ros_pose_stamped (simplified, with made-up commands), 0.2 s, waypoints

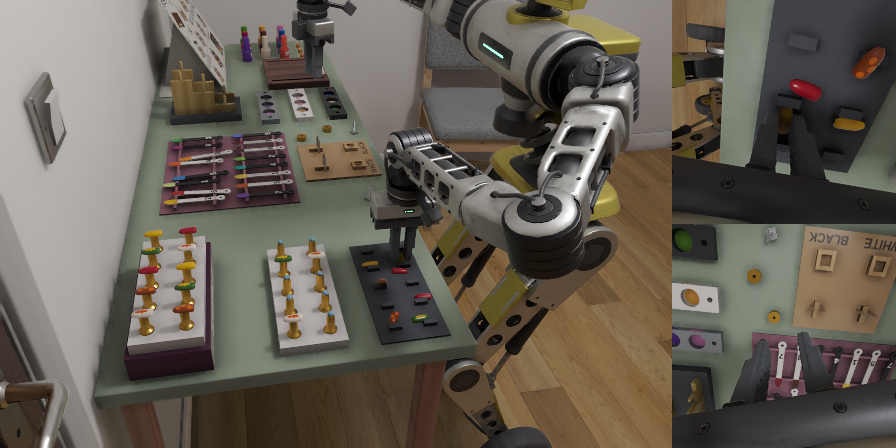R 360 -350 182, 0 0 -100, -26 97 0, 27. L 313 145 16, 0 0 -100, 100 -9 -1, 12. Base. Camera 627 886 636, -21 -79 -57, -97 25 1
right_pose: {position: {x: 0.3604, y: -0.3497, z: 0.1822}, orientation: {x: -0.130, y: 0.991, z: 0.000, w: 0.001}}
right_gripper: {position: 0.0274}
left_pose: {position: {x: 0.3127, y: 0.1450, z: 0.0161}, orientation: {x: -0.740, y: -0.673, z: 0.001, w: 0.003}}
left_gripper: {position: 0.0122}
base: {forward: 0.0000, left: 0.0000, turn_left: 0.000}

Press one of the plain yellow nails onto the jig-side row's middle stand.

right_pose: {position: {x: 0.3601, y: -0.3500, z: 0.1815}, orientation: {x: -0.130, y: 0.991, z: -0.001, w: 0.004}}
left_pose: {position: {x: 0.3150, y: 0.1462, z: 0.0356}, orientation: {x: -0.776, y: -0.630, z: 0.001, w: 0.003}}
left_gripper: {position: 0.0001}
base: {forward: 0.0002, left: -0.0001, turn_left: 0.000}
